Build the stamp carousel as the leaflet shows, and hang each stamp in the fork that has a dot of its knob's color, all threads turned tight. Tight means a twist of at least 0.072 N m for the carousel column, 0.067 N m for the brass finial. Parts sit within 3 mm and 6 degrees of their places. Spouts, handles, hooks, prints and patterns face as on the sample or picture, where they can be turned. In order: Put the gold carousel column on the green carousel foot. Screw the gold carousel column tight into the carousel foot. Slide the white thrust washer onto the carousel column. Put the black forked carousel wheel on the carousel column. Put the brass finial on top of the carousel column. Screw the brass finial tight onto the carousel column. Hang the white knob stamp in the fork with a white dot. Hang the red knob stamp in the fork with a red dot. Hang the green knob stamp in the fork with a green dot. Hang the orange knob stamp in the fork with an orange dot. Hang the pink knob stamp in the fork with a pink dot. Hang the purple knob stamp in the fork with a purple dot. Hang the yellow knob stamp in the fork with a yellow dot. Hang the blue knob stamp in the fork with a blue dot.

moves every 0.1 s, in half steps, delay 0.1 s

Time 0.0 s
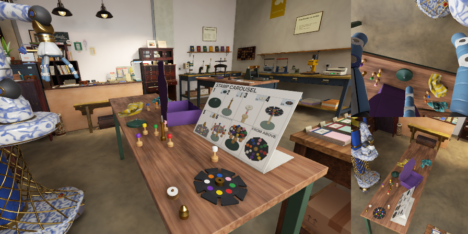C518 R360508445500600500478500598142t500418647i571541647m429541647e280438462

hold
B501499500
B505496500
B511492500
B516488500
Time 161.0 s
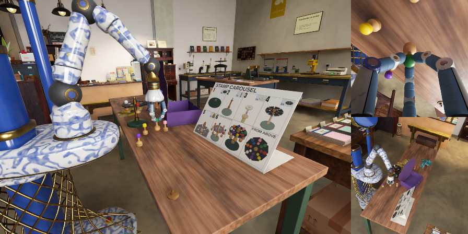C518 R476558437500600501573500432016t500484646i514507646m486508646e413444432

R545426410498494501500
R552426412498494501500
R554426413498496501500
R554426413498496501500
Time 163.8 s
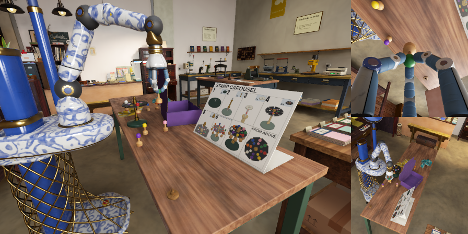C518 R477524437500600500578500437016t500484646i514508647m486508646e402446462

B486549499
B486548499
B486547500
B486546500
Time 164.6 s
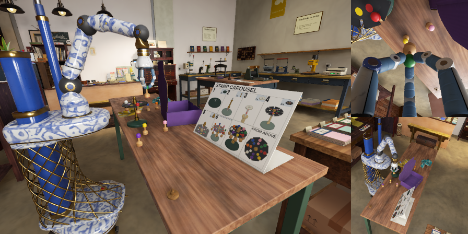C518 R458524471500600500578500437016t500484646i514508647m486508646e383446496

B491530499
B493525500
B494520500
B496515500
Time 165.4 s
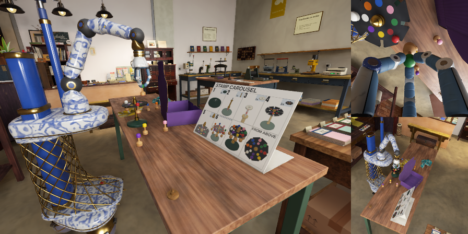C518 R451524483500600500578500437016t500484646i514508647m486508646e376446509

hold
hold
R508510503
R516526507500498500500
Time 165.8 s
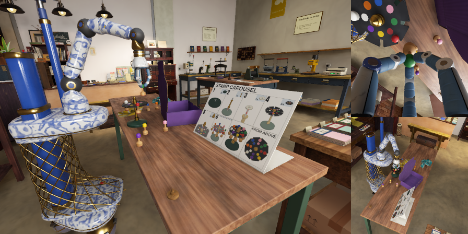C518 R452525483500600500578500437016t500484646i514508647m486508646e377446509

R530550516t500507497i490493494m511493494
R540570521500496500500
R543584524
R537584524
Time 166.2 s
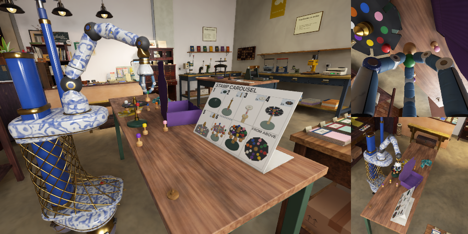C518 R459538487499600499579501439016t500484646i514507646m486508646e386452512

R519566521501498497500
R502542516
R485522512
R478512510
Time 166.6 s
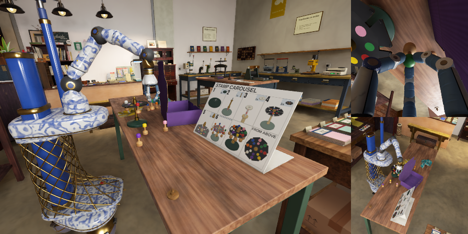C518 R461549491500600500579500439016t500484646i514507646m486508646e390455514

R483504506t500508496i489495494
R493500503
hold
hold
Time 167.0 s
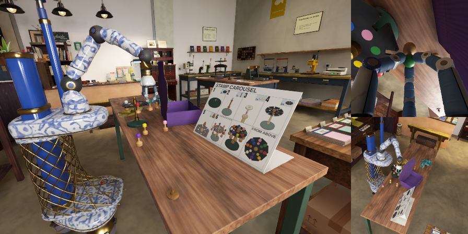C518 R458549492500600500579500439016t500484646i513507646m486508646e388453514

R491500504
R479500508
R472500511
R471500513
R470500511
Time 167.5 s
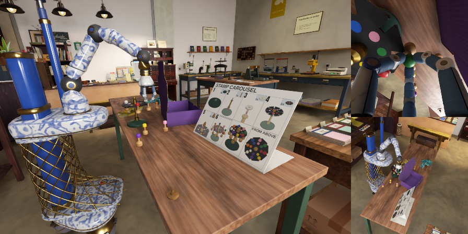C518 R454549493500600500579500439016t500484646i513508646m486508646e384451514

R469500510
R478504504499500503500
R487508505t500506497i492496496m508495496
Rt500502499i497499499m503498499
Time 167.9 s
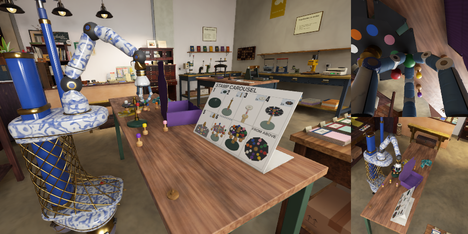C518 R449550495499600500580500439016t500484646i513508646m486508646e380449514

Rt500499500i501500500m499500500
Rt500499500i501501500m499501500
Rt500498500i501501500m499501500
Rt500498500i502501500m498501500
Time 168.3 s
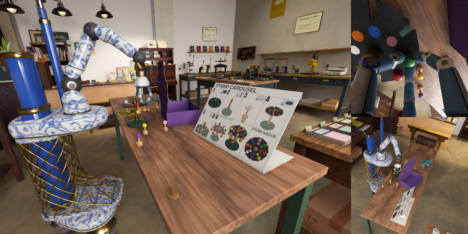C518 R449551495499600500579500439020t500482646i515508647m484509647e380449515

Rt500497500i503502500m497502500
Rt500497500i504502500
hold
hold
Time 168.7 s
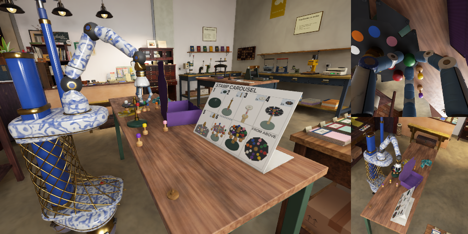C518 R449551495499600500579500439026t500479646i518510647m481510647e381449515

Rt500499500
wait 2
R500486500
R500470504499498498500t500498500i501501500m498501500
R498462522499492498500
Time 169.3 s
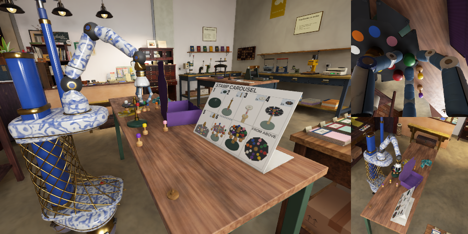C518 R449549495499600500579500439029t500478646i519511647m481511647e379448514

R494468545500484500500t500499500i501501500m499501500
R492484578501474502500
R489500605500464500500
R488510620500460500500e485502534
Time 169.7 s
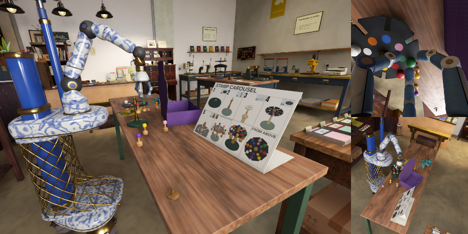C518 R447544507500600499587500451032t500476646i520512647m479512647e374446516

R487512623500460500500e491506538
R489514622501460502500e497510537
R489514622503460501500e501514536
R492516623502460499500
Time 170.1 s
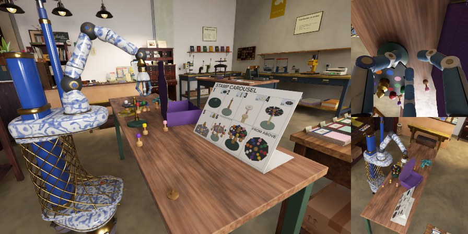C518 R445546533500600499598500479032t500476646i520512647m479512647e373449524

R493516622502460499500
R495518622502460499500
R497520621502462499500
R502524621502462499500
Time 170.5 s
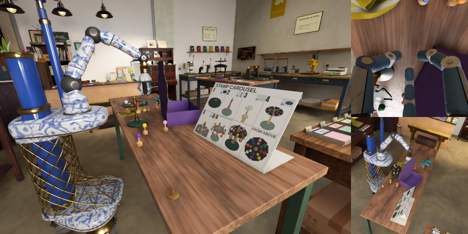C518 R444550558500600499600500507032t500476646i521512647m479512647e375454534

R511530618503460501500
R530538606503460501500
R546544587502462499500
R553544555502470499500
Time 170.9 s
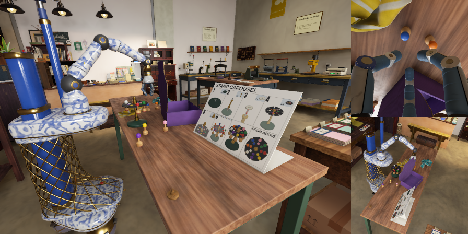C518 R447557582499600499594501535032t500476646i521512647m479512647e384467545

R551540526502478499500
R536534505
R519532499501496497500
R506520498
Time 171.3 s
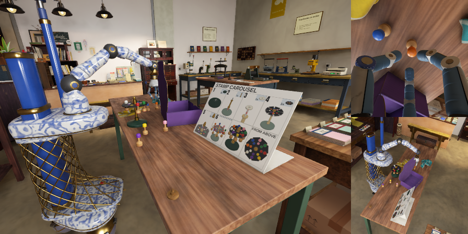C518 R456565587499600499588501547032t500476646i521512647m479512647e391476548

hold
hold
hold
R502508499
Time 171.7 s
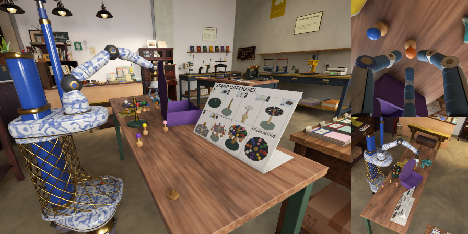C518 R456567587500600499588500548032t500476646i521512647m479512647e391476548

R503516501t500502500i498499500m502499500
R504524500t500503499i496498498m504498498
R504528500t500501500i499499500m501499500
R502526499t500502500i497498499m503498499
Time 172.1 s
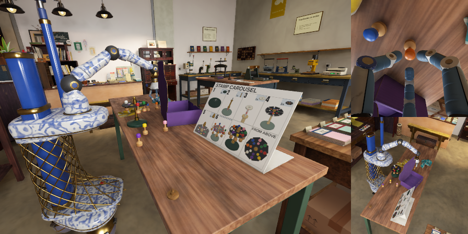C518 R457570587500600499588500548027t500478646i518511646m482511646e393478549

R500520500t500500501i501500501m499501501
R499512498
hold
hold
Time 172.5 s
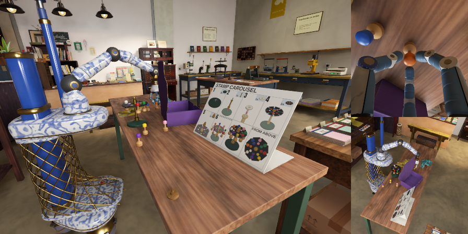C518 R457574588500600499588500548027t500478647i518510647m481511646e393479549

Rt500503500i497499500m502499500
Rt500506500i495498500m504497500
hold
Rt500506500i495497500m504497500
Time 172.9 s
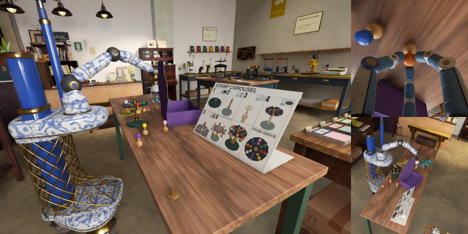C518 R457574587500600499588500548020t500483647i515509647m484509647e393479549

Rt500501500i499499500m505498500
Rt500503498i496497498m504498498
Rt500506496i492495495m507496495
Rt500510495i487493493m510494494
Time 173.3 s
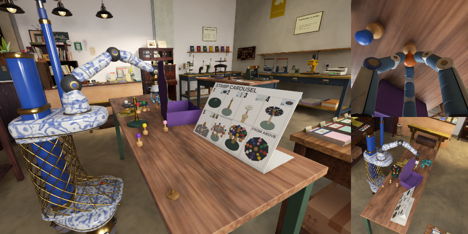C518 R457574587500600499588500548017t500484647i515508647m486508646e393479549

Ri488494494
Ri489494494
hold
Rm510494495
hold
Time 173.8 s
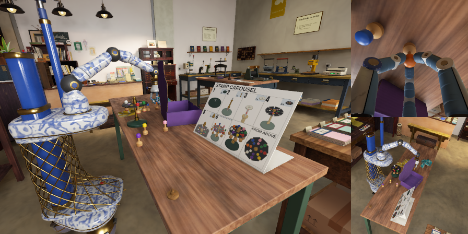C518 R457574587500600499588500548016t500485646i514508646m486508646e393479549

R500496500
R497484499500498500500e493494503
R495466498500494500500
R477444492500480500500
R460424479500464500500
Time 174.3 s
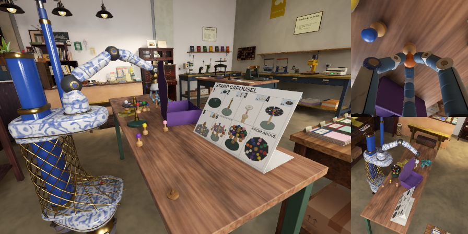C518 R455568587500600499585500553016t500485646i514508646m486508646e390475548

R441412465500450500500
R432412451500444500500
R430426430498448501500
R431442415499456503500
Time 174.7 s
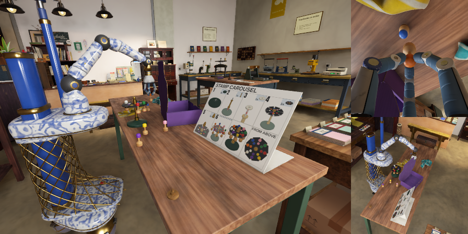C518 R442551577501600500560499580016t500485646i514508646m486508646e379457536

R436466400499464503500
R442484389498470501500
R448496383498468501500
R452502381498464501500
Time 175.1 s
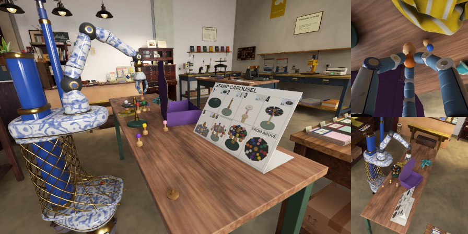C518 R430546555501600501539499592016t500485646i514508646m486508646e367445519

R454506381498460501500
R455508382496458501500
R466508395496462501500
R480508414498468501500
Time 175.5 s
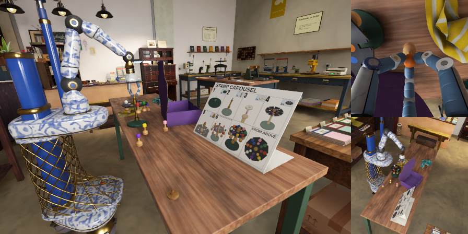C518 R422548531501600500512499599016t500485646i514508646m486508646e358440506

R495508438499482503500
R505506457499492503500
R509502479498498501500
hold
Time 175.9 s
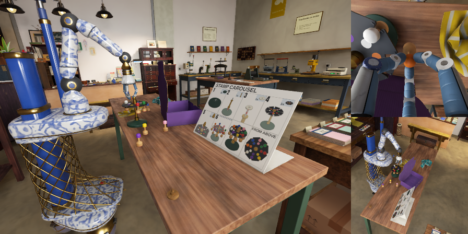C518 R422549522500600501503499600016t500485646i514508646m486508646e357440504

hold
R500500500
R501500497
R505502490
R509504484
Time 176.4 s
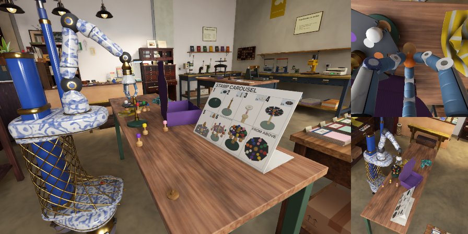C518 R422549521500600500503500600016t500485646i514508646m486508646e358440504

R513504478
R514502475
R513500473
R511500474
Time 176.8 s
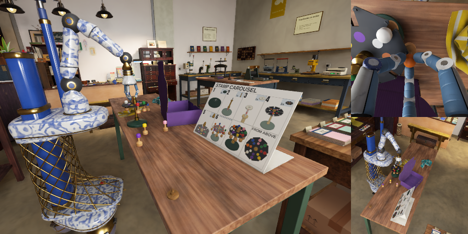C518 R425550517500600500503500600016t500485646i514508646m486508646e359440504

R508504482
R506508489t500506497i492494495m508496496
Rt500502499i497498499m503499499
Rt500499500i501500500m499500500
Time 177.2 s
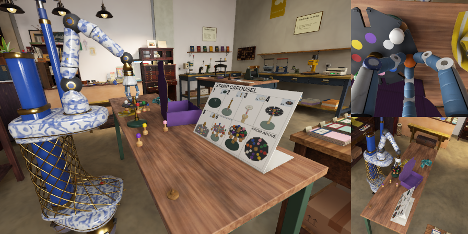C518 R426551513500600500503500600016t500484646i514508646m486508646e361440504

Rt500499500i501501500m499501500
Rt500498500i501501500m498501500
Rt500498500i502501500m498501500
Rt500496500i503502500m497502500
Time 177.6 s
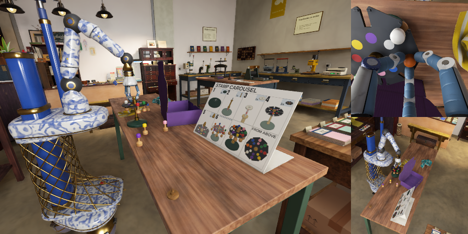C518 R426551513500600500503500600021t500482646i516509647m484509646e361440504

hold
Rt500497500i502501500
hold
Ri501500500
hold
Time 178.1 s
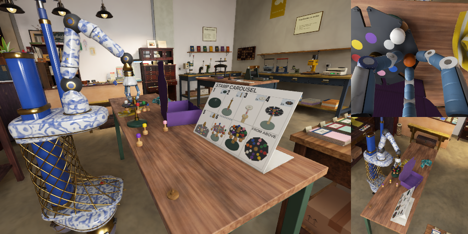C518 R426551513500600500503500600028t500478646i519511647m481511646e361440504

hold
R500484500
R501466497500502500500t500498500i502501500m498501500
R502448484503508497500
R509442467507518495500i501501500
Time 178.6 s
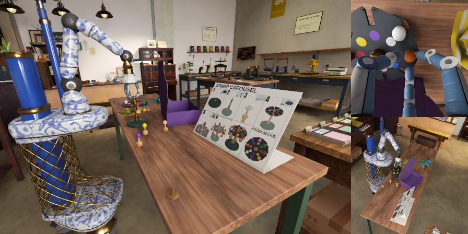C518 R427545512501600501505499600031t500476646i520512647m480512646e357440502

R518444440512532493500
R530454418515542490500
R551474403515544488500
R569494401512542487500
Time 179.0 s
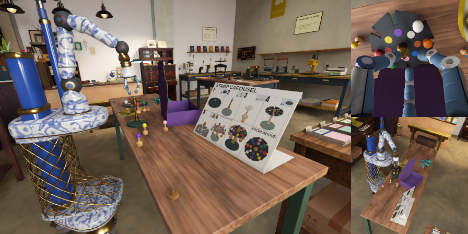C518 R433535497510599510531488594032t500476647i521512647m479512646e354439497

R583522408510536488500
R589544419508532488500e597524514
R592562428508532486500
R594570438505534485500
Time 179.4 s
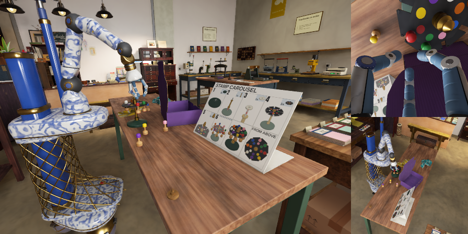C518 R451543480520597513552478583032t500476647i521512647m479512646e373444499

R592576443504536483500
R590580450504536483500
R584580457504534483500
R574576465503530486500
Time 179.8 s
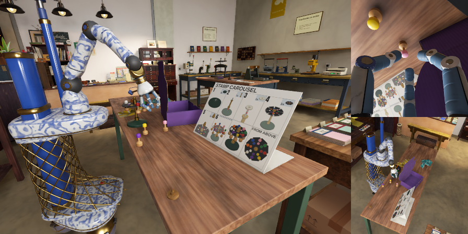C518 R470559469533594510568469567032t500476647i521512647m479512646e392454496

R552562480502520489500
R530544495
R511524502
hold
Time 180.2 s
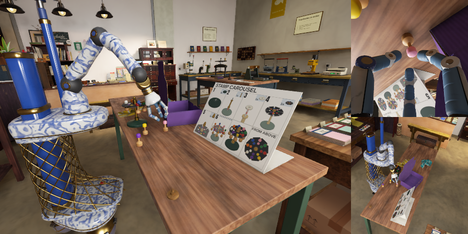C518 R478568466538592508572465560032t500476647i521512647m479512646e399460493

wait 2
R501500502
hold
R501500502
R501498502
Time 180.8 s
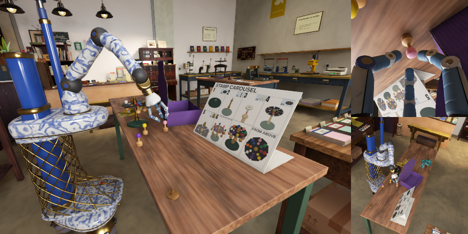C518 R478568467538592508572465560032t500476647i521512647m479512646e399460493

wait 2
R500500500
hold
R503504503
R508510503
R510518505t500501500i498498499m501499500
R512524504t500505499i494496498m506497498
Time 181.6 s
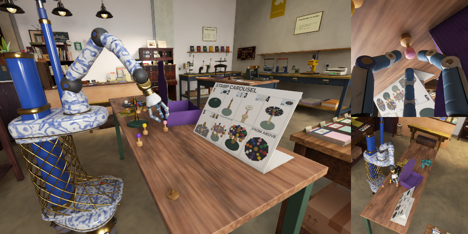C518 R480570467538592508572465560032t500476647i521512647m479512646e401462494

R512524504t500501500i498499500m501500500
R510522503500502500500t500504499i495497498m505497498e517516504
R507516502t500499501i502501501m499501501
hold
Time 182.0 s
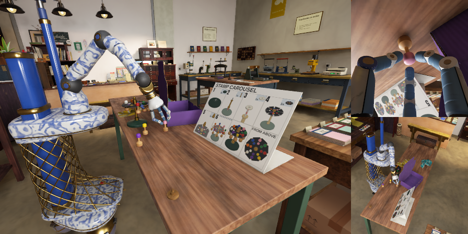C518 R482575468538592508572465560023t500479646i516509645m483510645e404465494

Rm498501501
hold
Rt500506500i496498500m504498500
Rm504498500
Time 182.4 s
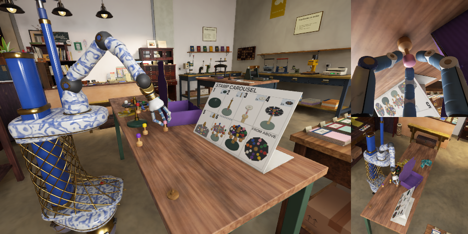C518 R482575468538592508572465560026t500479647i518510647m482511646e404465494

Rt500506500i495497500m504498500
Rt500501500i499500500m501499500
Rt500504498i495497498m504497498
Rt500507496i491495495m508495495
